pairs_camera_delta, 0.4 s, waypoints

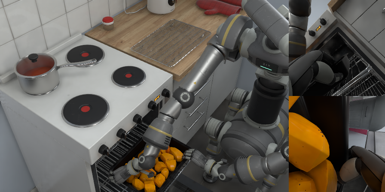R -130 366 1439, -47 14 87, -66 60 -45, 2, tips 12 29 104, 18 44 105, 3 43 103, -10 49 101, -24 41 91. L 207 290 1520, -58 20 79, 54 82 19, 3, tips 13 -35 104, 18 -52 105, 3 -48 105, -10 -50 102, -23 -57 92. Camera 1817, 0 -75 -67

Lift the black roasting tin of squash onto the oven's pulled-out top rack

R: position x=-1 y=+0 z=-1 rotation rx=-0.1 ry=-0.3 rz=-0.1 grip=+24 thumb thumb_x=+1 thumb_y=-12 thumb_z=+0 index index_x=+0 index_y=+15 index_z=+0 middle middle_x=+0 middle_y=+15 middle_z=+2 ring ring_x=+0 ring_y=+12 ring_z=+1 little little_x=+2 little_y=+23 little_z=+0 | L: position x=+3 y=-1 z=-2 rotation rx=-0.1 ry=-0.2 rz=+0.1 grip=+30 thumb thumb_x=-1 thumb_y=+18 thumb_z=+0 index index_x=+0 index_y=-16 index_z=+0 middle middle_x=+0 middle_y=-14 middle_z=-1 ring ring_x=+0 ring_y=-12 ring_z=+0 little little_x=+0 little_y=-10 little_z=+0
